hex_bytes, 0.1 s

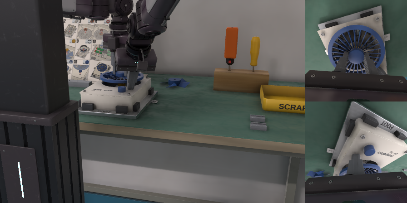R -66 260 969, -19 88 44, -96 -6 -29, 0. L -101 239 1059, 0 100 0, 83 0 -56, 37. Base. Camera 337, 0 31 95, 100 0 0

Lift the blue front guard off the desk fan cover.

800800800800800800FFF7F47D17B58018007ABC00800800800
